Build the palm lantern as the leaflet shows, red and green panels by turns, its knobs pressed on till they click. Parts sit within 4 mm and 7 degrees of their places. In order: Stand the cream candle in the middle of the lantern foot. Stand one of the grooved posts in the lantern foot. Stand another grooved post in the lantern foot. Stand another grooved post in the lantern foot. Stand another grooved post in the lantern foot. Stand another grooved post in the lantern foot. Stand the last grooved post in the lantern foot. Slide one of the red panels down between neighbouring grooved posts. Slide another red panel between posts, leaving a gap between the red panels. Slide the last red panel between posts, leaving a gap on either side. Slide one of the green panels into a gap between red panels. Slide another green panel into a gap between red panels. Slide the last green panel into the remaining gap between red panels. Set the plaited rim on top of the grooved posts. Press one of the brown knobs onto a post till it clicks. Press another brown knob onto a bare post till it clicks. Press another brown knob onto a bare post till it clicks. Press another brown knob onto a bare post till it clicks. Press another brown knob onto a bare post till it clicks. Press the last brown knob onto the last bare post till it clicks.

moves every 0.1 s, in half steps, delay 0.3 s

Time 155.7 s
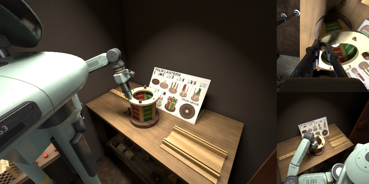C532 R475602413524596489544500590017e376575418

R500492500
hold
hold
hold
hold
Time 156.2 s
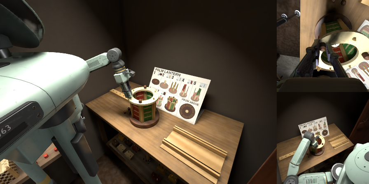C532 R476601413523597488544500590017e377574418

R500504500
R500506500
hold
hold
hold
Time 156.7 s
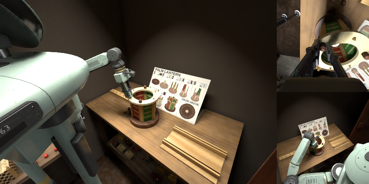C532 R476601413523597489544500590017e377574418

R500500500500500500513
hold
hold
hold
hold
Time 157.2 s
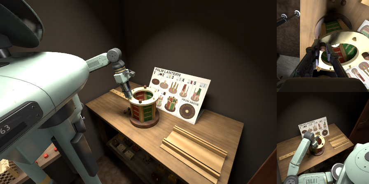C532 R476602413524597489544500590018e377575418

hold
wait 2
R498470500500502500506
R492448502502510502500
R470472512512544504500e494484494
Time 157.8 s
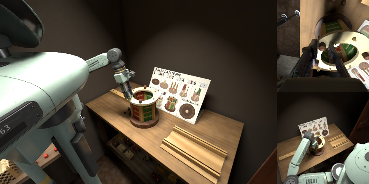C532 R476602413523597489544500590030e377575418

R448520525522580506500e470488480
R439544537524598508500e456480469
R439550541524602510500e460484471
R455564539518584510500e472496480
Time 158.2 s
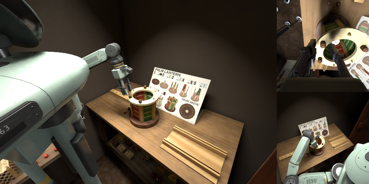C532 R472596415520597490561496579036e377571418

R469588536514570508500e482520492
R485602534510558508500e494542506
R495606534508554508500
R503608534508552508500
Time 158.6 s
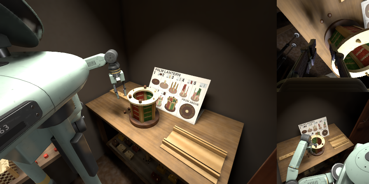C532 R461609423509600495597493524036e369569413

R506604532506548506500
R506592524504536506500
R504572516504524504500
R504540508
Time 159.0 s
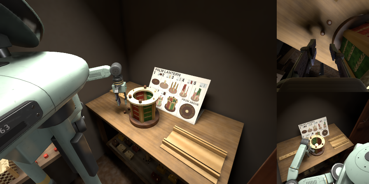C532 R460631430502600498599498486036e369579415

hold
R500500500
R500500500500500500500
hold
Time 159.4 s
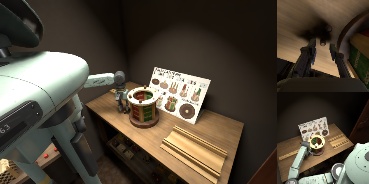C532 R460643433500600500596500471036e372586417

R500502500
R500516500
R500532500
R500540500
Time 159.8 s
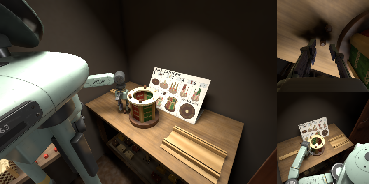C532 R460643433500600500596500471036e372586417

R500538500
R500524500
hold
hold
